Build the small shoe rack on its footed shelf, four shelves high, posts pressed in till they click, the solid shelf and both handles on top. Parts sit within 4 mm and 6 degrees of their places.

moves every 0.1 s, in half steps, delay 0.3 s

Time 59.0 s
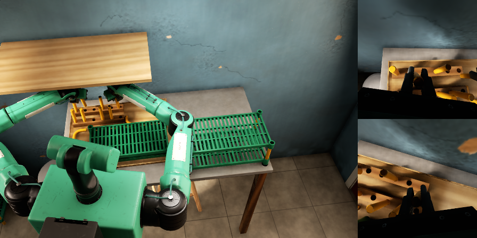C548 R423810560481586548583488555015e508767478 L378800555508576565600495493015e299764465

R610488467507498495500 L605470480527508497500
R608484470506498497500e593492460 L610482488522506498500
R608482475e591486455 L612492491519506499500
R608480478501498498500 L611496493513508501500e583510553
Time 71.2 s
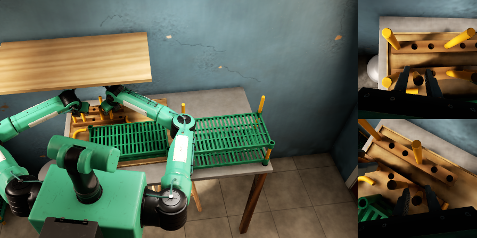C548 R410820548468590529567500574032e503772478 L376820543503590543600500494032e301776465

hold
L501498498
R505496498
R507496499
R505498498
hold
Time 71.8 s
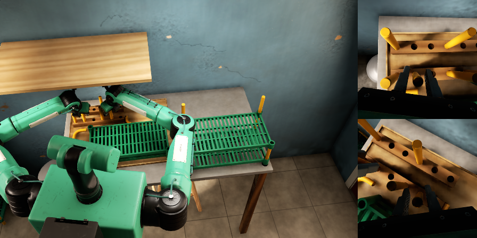C548 R410820548468590529567500574032e503773478 L376820543503590543600500494032e301776465

hold
R502498496500500500468 L501498498500500500468
hold
hold
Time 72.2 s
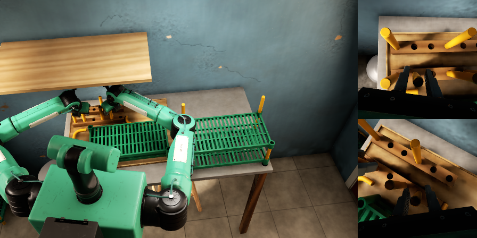C548 R410820548468590529567500574032e503773478 L376820543503590543600500494032e301776465

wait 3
R501496498
R501482498 L501486498
R501464498 L501472498
R506452494e506474501 L502464496502500501500
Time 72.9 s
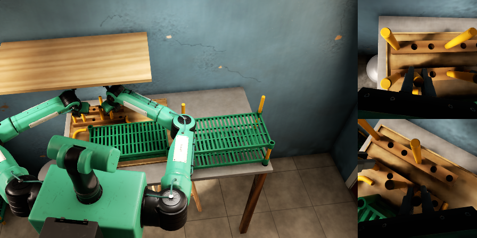C548 R410820548468590529567500574015e503773478 L376820544503590543600500494015e301776465

R510450490504498502500e515472502 L505460496
R528454479506496506500 L513464493504500502500
R545458463508494511500 L526470489507502504500
R564464451510494515500 L542472482513504505500
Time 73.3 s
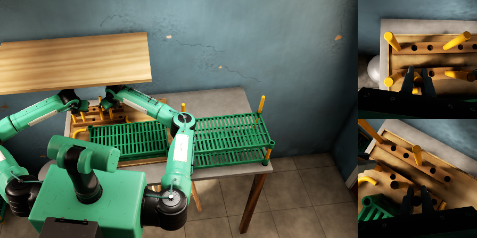C548 R411813548467590529567500575015e505768478 L376815543503590544600500494015e301774466

R573466442512494516500 L553472474517506507500
R579466436511494517500 L562470470517506507500
R577466435509494516500 L568470467517506507500
R578464438507496516500e604510443 L571472466517506507500
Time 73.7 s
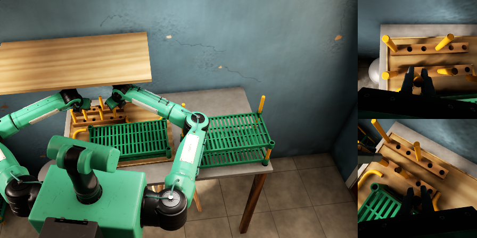C548 R421805540459585534564500577015e526768473 L382809541501587550600503492015e303772468

R580464439506498515500e597502440 L572472464517508507500
R579458441499500513500e592496437 L572474464515508506500
R579452443496504511500 L573476463513508505500
R578446450491508509500 L573478463512510502500
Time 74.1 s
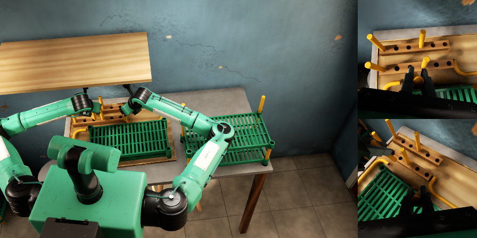C548 R438797526448576539561501579015e549770460 L397803534499580560599510488015e312771475

R581444453485512506500 L574480461511510501500
R584448460485512503500 L572484460506510501500
R590452465485514498500 L573486458504510500500
R597460469484514496500e548474442 L573488458501510498500
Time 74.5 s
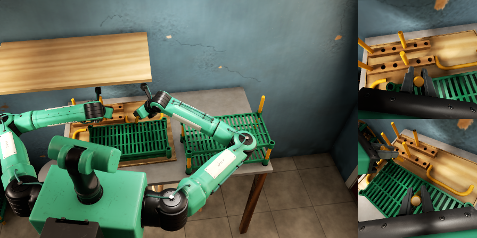C548 R455787514444574538565509576015e565767447 L413798526501573568597514483015e323770482

R599466470486512497500e546478438 L572492457498510499500
R602474472489512496500e543484435 L573494456496512498500
R605480476492510493500e539488434 L573494456496512495500
R605484476492508493500e539490430 L573494456493512496500
